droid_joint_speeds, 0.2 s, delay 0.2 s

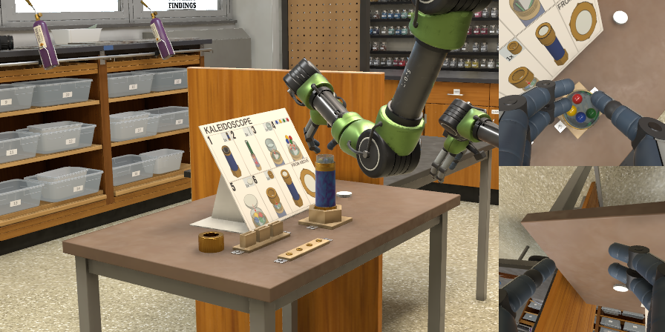R joints 18 -21 124 -50 -66 -90, 410 -429 103, 46 -29 -84, 10 96 -27, 55, tips 0 -36 145, 12 36 146, -12 35 146. L joints -21 22 96 51 -99 71, 587 -100 205, 42 -41 -81, -70 -71 0, 18, tips 0 18 146, 12 -16 146, -12 -17 147. Torso joints 669. Base. Camera -581 1553 540, 64 -74 -19, -76 -65 -2

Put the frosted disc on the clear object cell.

[-0.06, 0.36, -0.20, 0.24, -0.80, 0.77, 0.54, 0.000, 0.000, 0.000, 0.000, 0.000, 0.000, 0.000, 0.000, 0.000, 0.12, -0.28, 0.49, -0.28, -0.13, 0.46, 0.86, 0.000, 0.000, 0.000, 0.000, 0.000, 0.000, 0.000, 0.000, 0.000, 0.000, 0.000, 0.000, 0.00]
